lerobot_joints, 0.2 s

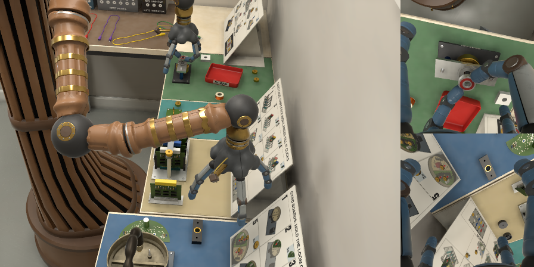R joints 102 53 -81 104 55 -105 -96, 445 -680 1013, 0 0 -100, 0 100 0, 195, tips 0 -110 179, 109 0 179, 0 109 179, -109 0 179. L joints 65 55 -116 121 47 -90 15, 473 187 883, 0 0 -100, -66 75 0, 24, tips 0 21 162, 116 0 177, 0 -23 162, -115 0 177. Torso joints 494. Base. Camera 143 -1465 1973, 19 72 -67, 98 -21 5
{"right_j1.pos": 102.3, "right_j2.pos": 53.4, "right_j3.pos": -81.2, "right_j4.pos": 104.4, "right_j5.pos": 55.3, "right_j6.pos": -105.3, "right_j7.pos": -95.6, "right_grip.pos": 100, "right_thumb_x.pos": 0.0, "right_thumb_y.pos": -109.6, "right_thumb_z.pos": 178.9, "right_index_x.pos": 109.4, "right_index_y.pos": 0.0, "right_index_z.pos": 179.0, "right_middle_x.pos": 0.0, "right_middle_y.pos": 109.4, "right_middle_z.pos": 179.0, "right_ring_x.pos": -109.4, "right_ring_y.pos": 0.0, "right_ring_z.pos": 179.0, "left_j1.pos": 65.2, "left_j2.pos": 54.6, "left_j3.pos": -115.8, "left_j4.pos": 120.9, "left_j5.pos": 47.0, "left_j6.pos": -89.5, "left_j7.pos": 15.3, "left_grip.pos": 12, "left_thumb_x.pos": 0.0, "left_thumb_y.pos": 21.3, "left_thumb_z.pos": 162.2, "left_index_x.pos": 115.8, "left_index_y.pos": 0.1, "left_index_z.pos": 177.0, "left_middle_x.pos": -0.1, "left_middle_y.pos": -22.6, "left_middle_z.pos": 161.9, "left_ring_x.pos": -115.0, "left_ring_y.pos": -0.2, "left_ring_z.pos": 176.7, "t1.pos": 493.8, "forward.pos": 0.0, "left.pos": 0.0, "turn_left.pos": 0.0}

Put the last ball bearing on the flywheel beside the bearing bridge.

{"right_j1.pos": 102.3, "right_j2.pos": 53.4, "right_j3.pos": -81.2, "right_j4.pos": 104.5, "right_j5.pos": 55.3, "right_j6.pos": -105.3, "right_j7.pos": -95.6, "right_grip.pos": 100, "right_thumb_x.pos": 0.0, "right_thumb_y.pos": -109.6, "right_thumb_z.pos": 178.9, "right_index_x.pos": 109.4, "right_index_y.pos": 0.0, "right_index_z.pos": 179.0, "right_middle_x.pos": 0.0, "right_middle_y.pos": 109.4, "right_middle_z.pos": 179.0, "right_ring_x.pos": -109.4, "right_ring_y.pos": 0.0, "right_ring_z.pos": 179.0, "left_j1.pos": 65.2, "left_j2.pos": 54.5, "left_j3.pos": -115.9, "left_j4.pos": 120.9, "left_j5.pos": 46.8, "left_j6.pos": -89.5, "left_j7.pos": 15.4, "left_grip.pos": 5, "left_thumb_x.pos": 0.0, "left_thumb_y.pos": 16.2, "left_thumb_z.pos": 158.6, "left_index_x.pos": 116.4, "left_index_y.pos": 0.1, "left_index_z.pos": 176.4, "left_middle_x.pos": -0.1, "left_middle_y.pos": -14.4, "left_middle_z.pos": 157.1, "left_ring_x.pos": -115.1, "left_ring_y.pos": -0.2, "left_ring_z.pos": 176.7, "t1.pos": 493.8, "forward.pos": 0.1, "left.pos": -0.2, "turn_left.pos": 0.0}
